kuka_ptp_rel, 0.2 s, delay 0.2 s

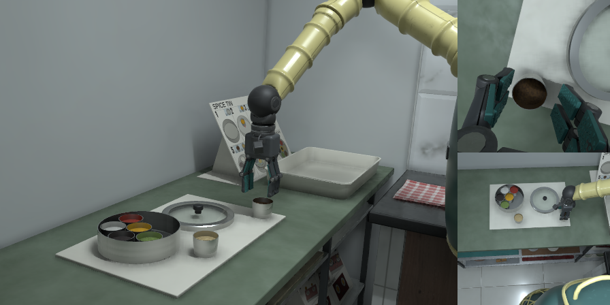R joints 125 29 36 117 108 48 -20, 645 -140 95, -1 0 -100, 100 -9 -1, 63. Torso joints 711. Base. Camera 208 1082 498, 39 -89 -23, -91 -41 4

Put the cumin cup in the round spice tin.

PTP_REL {A1 0.00, A2 -0.05, A3 -0.01, A4 -0.01, A5 0.02, A6 -0.02, A7 0.02}
